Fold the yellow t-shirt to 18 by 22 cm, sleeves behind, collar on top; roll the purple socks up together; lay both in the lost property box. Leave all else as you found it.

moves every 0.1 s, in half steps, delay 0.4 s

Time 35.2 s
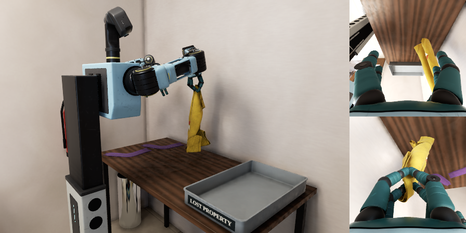C511 R535528608526595518405529484000t519498631i519507633m481515631r481497631e523491522 L472537631522594474577500564112t519566631i519434631m481434631r481566631e385504638

R526528531503472483500
R529528530501472482500
R527528529500474484500
R523524524501478487500
R516516516500484491500
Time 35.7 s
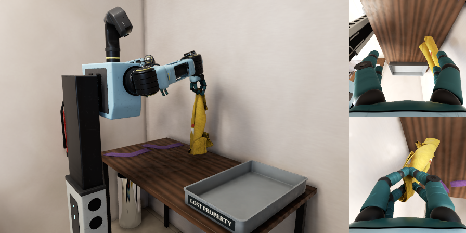C511 R540534617532592524415539464000t519498631i519507633m481515631r481497631e520495527 L472537631522594474577500564112t519566631i519434631m481434631r481566631e385504638

R509508508501490494500
hold
hold
R498498495
hold
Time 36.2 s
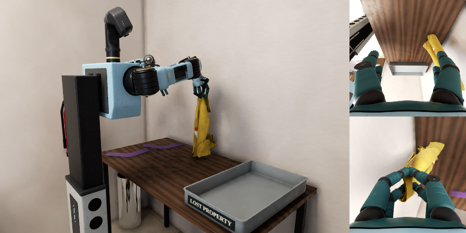C511 R546539623536589529426546451000t519498631i519507633m481515631r481497631e517498530 L472537631522594474577500564112t519566631i519434631m481434631r481566631e385504638

hold
hold
R498498495
hold
hold
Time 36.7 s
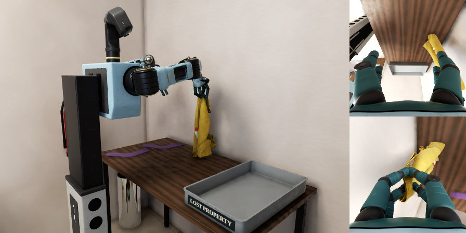C511 R546539624537588530427547450000t519498631i519507633m481515631r481497631e517499531 L472537631522594474577500564112t519566631i519434631m481434631r481566631e385504638

hold
R498498495
hold
hold
hold
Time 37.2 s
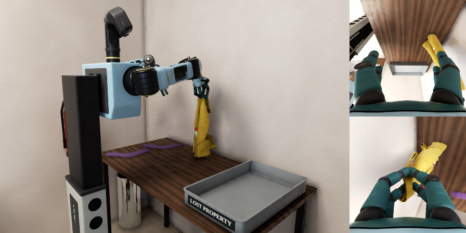C511 R546539624537588530427547450000t519498631i519507633m481515631r481497631e517499530 L472537631522594474577500564112t519566631i519434631m481434631r481566631e385504638

hold
hold
R498500495
R498510492499498502500
R495524488498496503500
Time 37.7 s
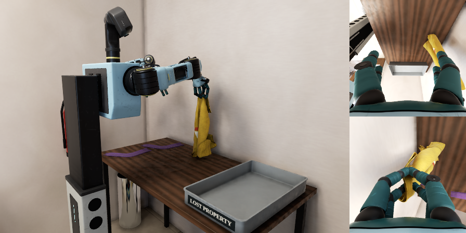C511 R546539624537588530427547450000t519498631i519507633m481515631r481497631e517499530 L472537631522594474577500564112t519566631i519434631m481434631r481566631e385504638

R490540485495494504500e508512493
R486552480493494505500
R478556474492494507500
R472554468492494507500
R463548463492494507500
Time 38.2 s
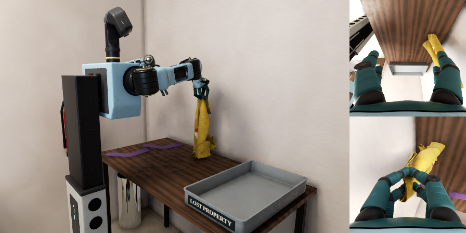C511 R545542623535589530428546449000t519498631i519507633m481515631r481497631e518500530 L472537631522594474577500564112t519566631i519434631m481434631r481566631e385504638

R459540458492496507500
R454534456493498508500
R452530455493498508500
R449528455493498508500e517504478
R451528456493498508500e514504483
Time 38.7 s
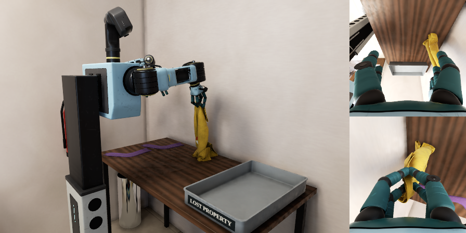C511 R540554617530592526428540443000t519498631i519507633m481515631r481497631e523503526 L472537631522594474577500564112t519566631i519434631m481434631r481566631e385504638

R453528457493498508500e514504480
R454530456493498508500
R454534456493498508500
R454536456494498506500
R455538458494498506500r500539465
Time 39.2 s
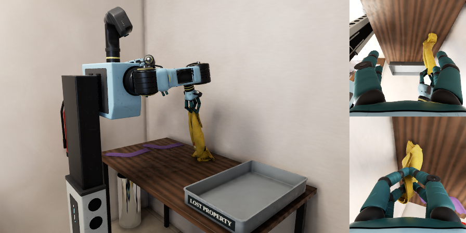C511 R530561608526594522427534440000t519498631i519507633m481515631r481497631e528504520 L472537631522594474577500564112t519566631i519434631m481434631r481566631e385504638

R457538457494500506500
R457538457493500508500
R457538457493500508500
R456538459493500508500
R456538459494500506500e503514495
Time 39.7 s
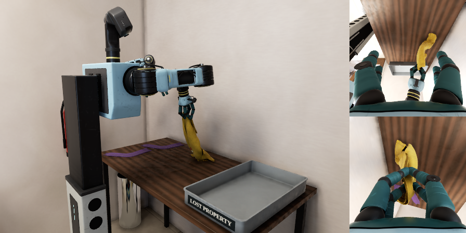C511 R520569599521596519427528438000t519498631i519507633m481515631r481498631e531507516 L472537631522594474577500564112t519566631i519434631m481434631r481566631e385504638

R456540459494500506500e503512495
R456542459494500506500
R457542462496500507500
R459544463496500507500
R459544463496498507500
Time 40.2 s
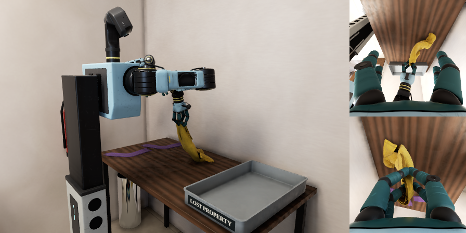C511 R510577590517598514425522437000t519498631i519507633m481515631r481498631e532510514 L472537631522594474577500564112t519566631i519434631m481434631r481566631e385504638

R459546463
R460546466495500504500
R460548466495500504500
R461548467497500505500
R461550467497500505500
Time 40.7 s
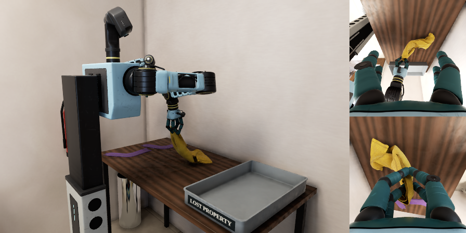C511 R501587582512599511425517437000t519498631i519507633m481515631r481498631e533515512 L472537631522594474577500564112t519566631i519434631m481434631r481566631e386504638

R461550467497500505500
R463550468
R463552468497500505500
R463552468
R465554469495500504500e490528506
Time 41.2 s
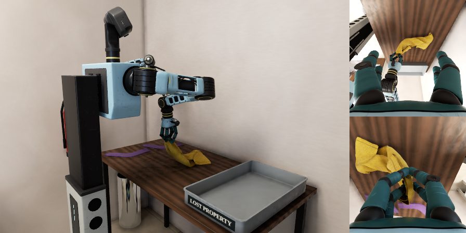C511 R493598576510599509424513436000t519498631i519507633m481515631r481498631e532520512 L472537631522594474577500564112t519566631i519434631m481434631r481566631e386504638

R465554469495498504500e489526507
R467554470496498507500
R467554470496500507500
R467554472496500507500
R468556471495500504500
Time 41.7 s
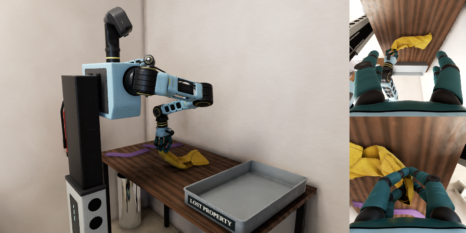C511 R485610569507600506424509436000t519498631i519507633m481515631r481498631e530527513 L472537631522594474577500564112t519566631i519434631m481434631r481566631e386504638

R471558474495500504500
R471556474497500505500
R477546480497500505500
R482532483
R493518489
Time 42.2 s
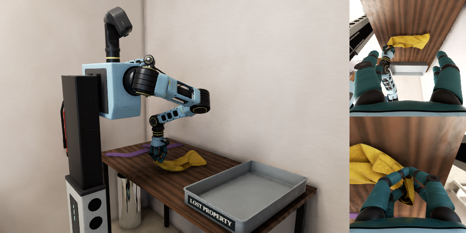C511 R478623563503600502423504436000t519498631i519507633m481515631r481498631e527535514 L472537631522594474577500564112t519566631i519434631m481434631r481566631e386504638

hold
hold
hold
hold
hold
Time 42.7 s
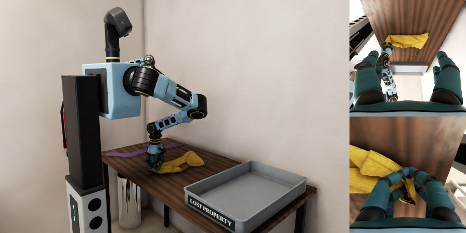C511 R474631560500600500423500436000t519498631i519507633m481515631r481498630e525541514 L472537631522594474577500564112t519566631i519434631m481434631r481566631e386504638

hold
R500500500
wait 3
R499498497
L500502496
L500506496
R499498497e504502500 L499510497e503512499
Re506506501 L499514497e503520499
Re509510500 L499520497e504526500
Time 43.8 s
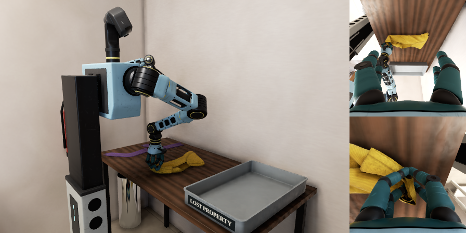C511 R474631560500600500423500436000t519498631i519507633m481515631r481498630e524541514 L472537631522594474577500564112t519566631i519434631m481434631r481566631e386504638

Re510512499 L500524496e504528500
Re510516499 L500530496e502532501
Re510518499 L500534496e502536501
R499498497e511520497 L499538497e502540501
Re511520497 L499542497e502544501
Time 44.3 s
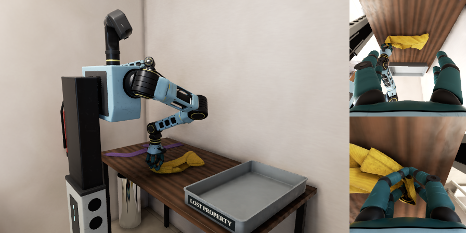C511 R474631560500600501423501436000t519498631i519507633m481515631r481498630e525542514 L472541631522594474577500564112t519566631i519434631m481434631r481566631e386507638

Re511522497 L499546497e502546501
Re510524499 L499548497e502548501
Re511524497 L499550497e502550501
Re510524499 L499552497e502550501
Re510524499 L498552495e502552501
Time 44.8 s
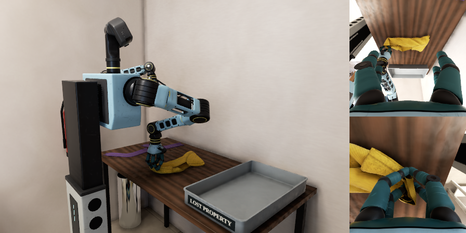C511 R474631560500600501423500436000t519498631i519507633m481515631r481498630e527545514 L472549631522594474577500564112t519566631i519434631m481434631r481566631e386515638

Re508526498 L498554495e502552501
Re508524498 L499550497e502548501
Re508524498 L499548497e502546501
Re508524498 L499546497e503548499
Re508528498 L499548497e503552499
